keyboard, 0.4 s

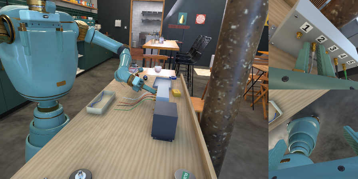R -304 94 599, 0 100 0, -50 0 -87, 110. L 126 333 871, 87 32 -36, -16 -52 -84, 16. Base. Camera 1255, 2 35 94, 100 -5 0

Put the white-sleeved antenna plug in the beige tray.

L> s1 i48 l9
